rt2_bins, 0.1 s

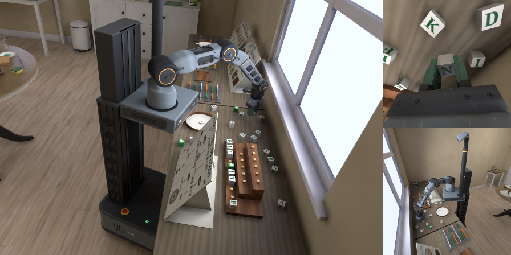R 454 413 66, 0 0 -100, 48 87 0, 27. Base. Camera 568 -1042 959, -25 76 -60, 92 38 10

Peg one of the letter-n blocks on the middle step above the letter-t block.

0 131 108 135 127 128 107 202 128 128 128
